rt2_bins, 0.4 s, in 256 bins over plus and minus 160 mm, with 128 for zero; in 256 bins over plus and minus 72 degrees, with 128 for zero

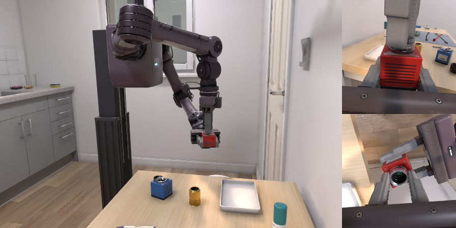R 400 -269 937, 0 0 -100, 5 100 0, 29. L 403 -283 882, 27 -96 0, -96 -27 0, 45. Camera 507 -1215 1187, -25 95 -20, 97 25 -3

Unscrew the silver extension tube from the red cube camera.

0 128 127 128 128 128 211 255 128 128 128 128 128 128 175
